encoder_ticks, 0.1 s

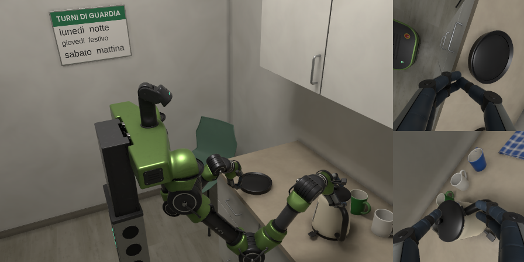R joints 21 33 119 -135 81 -52, 684 -341 1154, 73 -5 -68, -52 -68 -51, 63, tips 0 -40 145, 12 39 147, -12 40 147. L joints -38 6 140 135 98 24, 456 80 990, 32 12 -94, 91 23 34, 0, tips 0 5 144, 12 -3 146, -12 -3 146. Torso joints 539. Camera -196 -1128 2007, 31 83 -46, 93 -37 -5
2291,2425,3400,514,2970,1455,63,0,-40,145,12,39,147,-12,40,147,1619,2120,3642,3584,3160,2325,0,0,5,144,12,-3,146,-12,-3,146,539

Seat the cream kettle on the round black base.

2352,2279,3470,633,2855,1251,63,0,-40,145,12,39,147,-12,39,147,1619,2120,3641,3583,3159,2325,0,0,4,144,12,-3,145,-12,-3,145,539
